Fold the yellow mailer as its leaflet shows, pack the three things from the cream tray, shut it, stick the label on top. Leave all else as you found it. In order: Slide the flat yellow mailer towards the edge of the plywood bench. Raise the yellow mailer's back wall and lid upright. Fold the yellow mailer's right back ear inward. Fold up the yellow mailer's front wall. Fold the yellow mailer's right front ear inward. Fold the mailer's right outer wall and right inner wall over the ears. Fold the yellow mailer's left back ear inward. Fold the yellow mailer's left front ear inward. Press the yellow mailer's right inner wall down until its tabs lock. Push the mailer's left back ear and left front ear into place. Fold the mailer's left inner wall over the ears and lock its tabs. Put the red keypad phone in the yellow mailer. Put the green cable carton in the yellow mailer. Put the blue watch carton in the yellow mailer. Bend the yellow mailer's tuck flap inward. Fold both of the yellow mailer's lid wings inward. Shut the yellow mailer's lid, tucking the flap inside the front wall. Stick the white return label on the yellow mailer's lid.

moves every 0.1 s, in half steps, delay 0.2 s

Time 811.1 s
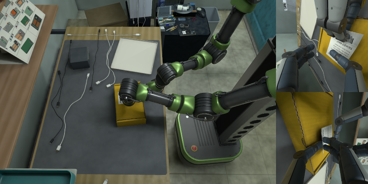C559 R498749389418556491444417494000t500495644i512509646m488508646e605719439 L483739391482567572516574435040t500529645i512472647m488473647e574704348

L518552501
L510544501
L490526499
L472518498
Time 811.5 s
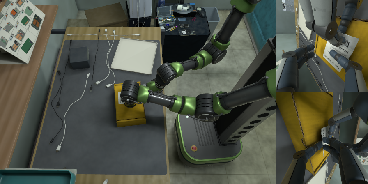C559 R498749389418556491444417494000t500495644i512509646m488508646e605719439 L485745391482567572516574435039t500528645i512472647m488473647e576705347

L458512496t500509503
L454510495t500512504
L466508496t500515504
Lt500517504
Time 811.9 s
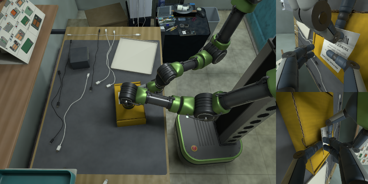C559 R498749389418556491444417494000t500495645i512508646m488508646e605719439 L481747391482567572516574435030t500519643i512472647m488473647e573703347

Ri500491496m500490495 Lt500520504
Lt500522504
Lt500523504
Lt500525504
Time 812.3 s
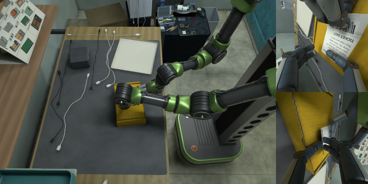C559 R498749389418556491444417494000t500495645i512508646m488508646e605719439 L477747390482567572516574435030t500519643i512472647m488473647e569700348

R498492500500500498500t500504498i500495498m500495498 L500514498t500526504
R488482499502500492500t500499500i500499500m500500501 L500518498t500528504
R484478499501500488500t500498500i500502500m500502500 L500520498t500529503
R488480499501500486500t500498500i500503500m500503500 L500522498t500530503
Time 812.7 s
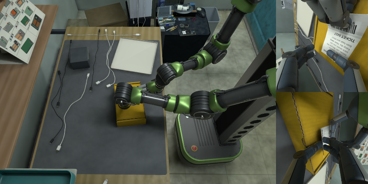C559 R498749389418557491444418494000t500495645i512508646m488508646e605719439 L477747390482567572516574435032t500521644i512472647m488473647e569700348

R498488500501500488500t500498500i500505500m500505500 Lt500532503
R508492502501500488500t500492499i500509500m500508500 Lt500534503
R516492503501500490500t500488499i500510501m500509500 L500522498t500535502
R524492503501500490500t500489498i500507501 Lt500537502
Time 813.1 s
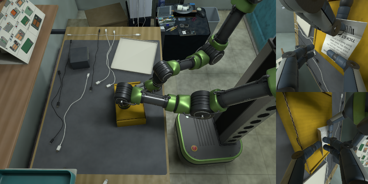C559 R497746389422562491438422493004t500490646i512511646m488510646e600718436 L477747390482567572516574435032t500521644i512472647m488473647e569700348

R534492504t500493497 Lt500538502
R546492505t500497497m500502500 Lt500540501
R560490507t500499497
R568484506t500501497
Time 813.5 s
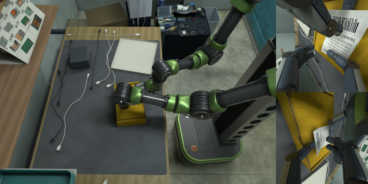C559 R498746389425566492435425493026t500475647i512519647m488519646e599718436 L477747390482567572517574435032t500521644i512472647m488473647e569700348

R560484507t500502498
R546486503t500503498
Rt500503501
R498502500
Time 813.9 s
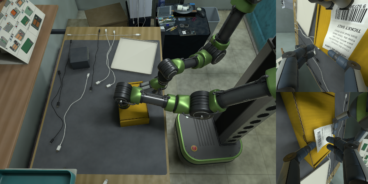C559 R507744390426566492434425493026t500476644i512519647m488519646e605719439 L476746390482567572516574435035t500524644i512472647m488473647e569700348

hold
Rt500501501
hold
hold
